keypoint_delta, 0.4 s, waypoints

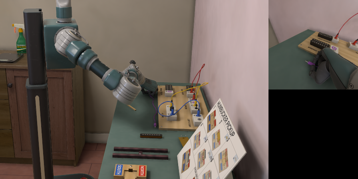R 97 716 1912, 0 88 47, 99 -6 11, 0, tips 18 36 106, 19 55 108, 7 45 63, -10 43 56, -22 42 51. Base. Camera 713, 1 34 94, 100 -2 0

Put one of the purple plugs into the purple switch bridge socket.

R503467499501504494501504494t502518489i504482487m500501499r500500500l501499500 B500500500
